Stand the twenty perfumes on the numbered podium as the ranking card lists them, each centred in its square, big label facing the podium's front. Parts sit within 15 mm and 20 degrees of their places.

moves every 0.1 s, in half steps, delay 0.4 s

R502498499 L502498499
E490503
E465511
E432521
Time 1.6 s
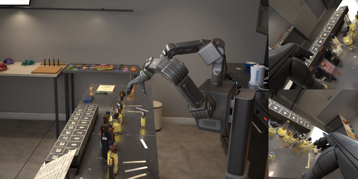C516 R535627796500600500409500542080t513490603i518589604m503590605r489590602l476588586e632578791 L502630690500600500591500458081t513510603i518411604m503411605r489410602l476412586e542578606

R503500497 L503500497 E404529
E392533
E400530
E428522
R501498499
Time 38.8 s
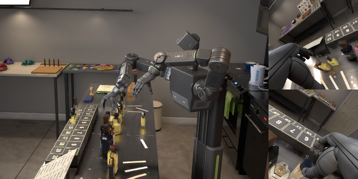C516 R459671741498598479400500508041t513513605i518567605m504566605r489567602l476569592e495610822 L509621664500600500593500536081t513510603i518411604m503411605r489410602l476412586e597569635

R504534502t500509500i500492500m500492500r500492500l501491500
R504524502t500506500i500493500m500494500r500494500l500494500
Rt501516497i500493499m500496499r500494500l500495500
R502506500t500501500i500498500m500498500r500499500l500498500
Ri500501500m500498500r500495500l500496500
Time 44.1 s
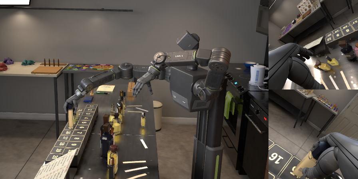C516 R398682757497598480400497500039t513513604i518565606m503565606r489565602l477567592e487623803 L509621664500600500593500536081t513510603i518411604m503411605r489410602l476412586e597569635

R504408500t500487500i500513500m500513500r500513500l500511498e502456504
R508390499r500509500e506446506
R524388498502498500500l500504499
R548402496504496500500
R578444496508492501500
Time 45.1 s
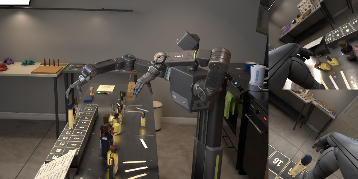C516 R406657756497599483400496498067t512499604i518579606m503579606r489580602l476581590e490610810 L509621664500600500593500536081t513510603i518411604m503411605r489410602l476412586e598569635

R626538490518484499500
R626538490518484499500
R626538490518484499500
R626538490516484499500e507500510
R626540490516484499500
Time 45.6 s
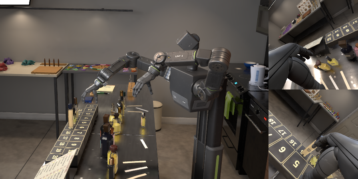C516 R432664755497600495401496486067t512499604i518579606m503579606r489580602l476581590e496608824 L509621664500600500593500536081t513510603i518411604m503411605r489410602l476412586e597569635

R622538491516486499500
R608534494512490499500
R586526495508494499500
R554516498
R526508498502498498500
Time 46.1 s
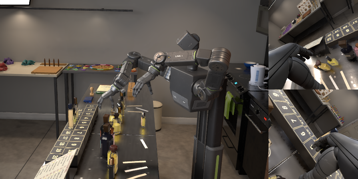C516 R458672753496600507403498475067t512499604i518579606m503579606r489580602l476581590e499609828 L509621664500600500593500536081t513510603i518411604m503411605r489410602l476412586e597569635

hold
hold
hold
hold
hold
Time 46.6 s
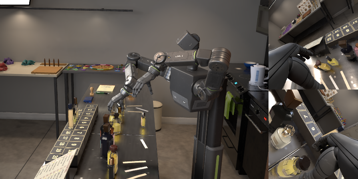C516 R472677753496599512404499471067t512499604i518579606m503579606r489580602l476581590e498610827 L509621664500600500593500536081t513510603i518411604m503411605r489410602l476412586e597569635

hold
hold
R502500500
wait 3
R500524502
R500550504e491518491
R500570504e487528485
R500574502e485528481
R502564500
R504552500t500503500i500499500m500498500r500497500l500498501
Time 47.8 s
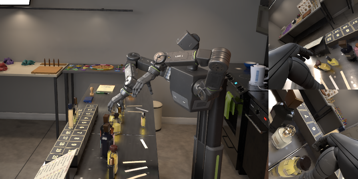C516 R472678753496599512404500471067t512499604i518579606m503579606r489580602l476581590e498610827 L509621664500600500593500536081t513510603i518411604m503411605r489410602l476412586e597569635

R504536502t500508500i500493500m500492500r500491500l501492502
R504524502t500511500i500489500m500489500r500489500l501490502
R502514502t500501500i500501500m501500500r500496500l500496501
R502506500t501516499i500494500m500496499r500496500l500497500
Rt503537491i499482498m500490498
